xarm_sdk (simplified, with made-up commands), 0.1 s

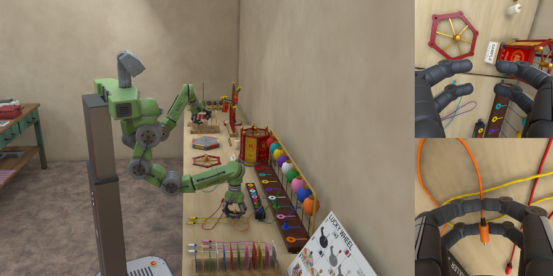R 440 -349 21, -2 -2 -100, -76 65 0, 0, tips 18 -8 130, 18 4 130, -18 10 128, -18 -11 128. L 597 356 298, 49 16 -86, 87 -11 48, 28, tips 18 22 131, 18 -22 131, -18 -22 131, -18 22 131. Base. Camera -333 -1738 1019, 39 85 -34, 91 -42 0
right.set_servo_cartesian([440.1, -349.2, 21.5, 180.0, -1.5, -130.4])
right.set_gripper_position(0)
right.move_thumb(18.2, -7.6, 129.6)
right.move_index(18.4, 3.9, 130.3)
right.move_middle(-18.4, 10.0, 128.5)
right.move_ring(-18.4, -10.9, 127.9)
left.set_servo_cartesian([596.7, 356.4, 298.1, 150.8, -11.0, 88.9])
left.set_gripper_position(189)
left.move_thumb(18.4, 22.0, 130.6)
left.move_index(18.4, -22.1, 130.9)
left.move_middle(-18.4, -22.1, 130.9)
left.move_ring(-18.4, 22.1, 130.9)
base.move(0.0, 0.0, 0.0)

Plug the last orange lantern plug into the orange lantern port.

right.set_servo_cartesian([439.6, -349.3, 46.9, 179.8, -1.7, -130.4])
right.move_thumb(18.4, 13.5, 110.6)
right.move_index(18.4, -28.3, 98.2)
right.move_middle(-18.4, -21.1, 102.6)
right.move_ring(-18.4, 20.7, 102.4)
left.set_servo_cartesian([596.5, 356.5, 298.2, 150.8, -11.0, 88.9])
left.set_gripper_position(192)
left.move_thumb(18.4, 22.1, 131.1)
left.move_index(18.4, -22.0, 131.0)
left.move_middle(-18.4, -22.0, 131.0)
left.move_ring(-18.4, 21.9, 131.2)
base.move(0.1, 0.1, 0.0)
